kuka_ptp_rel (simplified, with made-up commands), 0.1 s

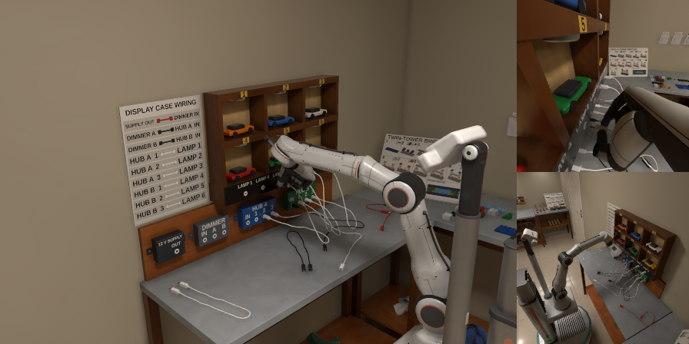R joints -12 14 71 -73 94 92, 729 -33 226, 54 -4 -84, -7 -100 -1, 0, tips 25 52 154, 26 81 156, 9 64 88, -14 61 79, -31 60 72. Torso joints 290. Base. Camera -475 1135 835, 72 -62 -31, -66 -75 -4

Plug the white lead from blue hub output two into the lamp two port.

PTP_REL {A1 0.12, A2 0.48, A3 -0.63, A4 0.03, A5 0.04, A6 -0.21}
